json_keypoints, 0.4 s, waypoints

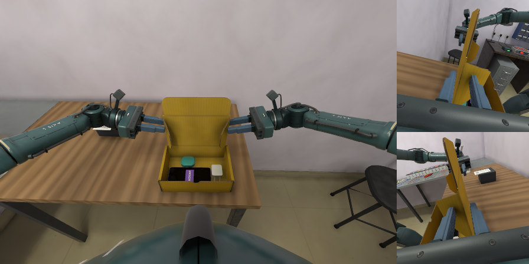R 506 -107 176, 0 98 -21, 100 0 -1, 29. L 506 121 180, 0 -98 -20, -100 0 0, 26. Base. Head 0 44. Camera 110 0 532, 72 0 -69, 0 -100 0
{"right": {"points": [506.4, -224.2, 201.1, 481.7, -106.8, 176.5, 530.6, -106.8, 176.0]}, "left": {"points": [506.2, 238.3, 203.7, 482.9, 120.7, 179.8, 529.3, 120.7, 179.9]}, "base": [0.0, 0.0, 0.000], "head": [0.000, 0.768]}

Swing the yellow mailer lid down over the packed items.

{"right": {"points": [509.6, -197.6, 194.4, 499.2, -80.4, 168.8, 519.2, -80.4, 168.6]}, "left": {"points": [509.6, 211.8, 196.6, 495.4, 94.4, 172.0, 523.3, 94.3, 172.0]}, "base": [0.0, 0.1, 0.000]}
